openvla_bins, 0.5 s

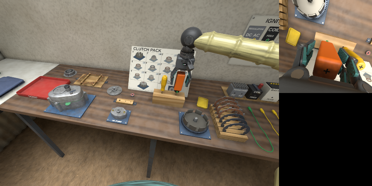R 224 -66 685, 0 75 66, -97 -16 18, 68. Base. Camera 570, 0 -76 -65

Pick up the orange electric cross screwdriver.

128 130 129 128 128 128 64 128 128 128
